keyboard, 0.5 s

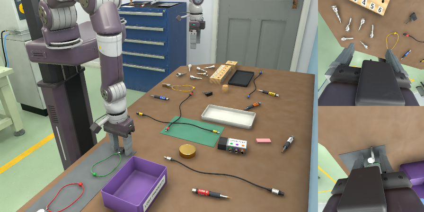R -155 560 735, 0 100 0, 86 0 -51, 46. L 174 378 1370, 0 100 0, -32 0 -95, 94. Base. Camera 577, -2 48 88, 100 5 0

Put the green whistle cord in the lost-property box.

R> f1 x46
